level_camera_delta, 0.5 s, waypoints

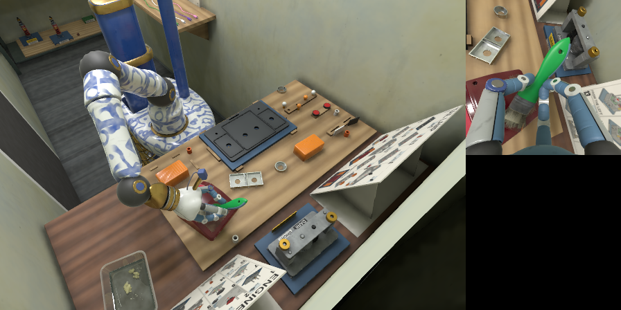R -46 691 348, 76 63 11, 8 8 -99, 9, tips 0 -25 146, 4 5 145, -6 4 144. Base. Camera 1574, -2 79 62, 100 2 0

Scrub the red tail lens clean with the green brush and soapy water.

R525510475497500481530t500536478i464476458m535478461 B500500500
